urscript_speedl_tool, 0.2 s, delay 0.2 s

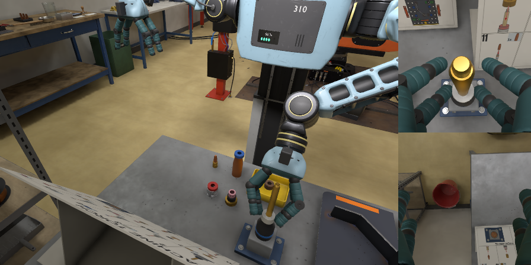R -185 207 724, 0 100 0, 88 0 -48, 112, tips 19 -66 131, 19 66 131, -19 66 131, -19 -66 131. L 137 409 283, -34 71 -62, -88 0 48, 35, tips 18 26 131, 19 -26 131, -19 -21 133, -19 18 132. Base. Camera 554, 0 59 81, 100 0 0

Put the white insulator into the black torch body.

speedl(in_tool([0.000, 0.000, 0.000, 0.00, 0.00, 0.00]), a=5) # right
rq_move(0) # right
set_thumb([0.000, 0.000, 0.000]) # right
set_index([0.000, 0.000, 0.000]) # right
set_middle([0.000, 0.000, 0.000]) # right
set_ring([0.000, 0.000, 0.000]) # right
speedl(in_tool([0.000, 0.000, 0.000, 0.00, 0.00, 0.00]), a=5) # left
rq_move(164) # left
set_thumb([0.000, -0.009, 0.000]) # left
set_index([0.000, 0.011, 0.000]) # left
set_middle([0.000, 0.000, 0.000]) # left
set_ring([0.000, 0.001, -0.005]) # left
set_base([0.000, 0.000, 0.00])
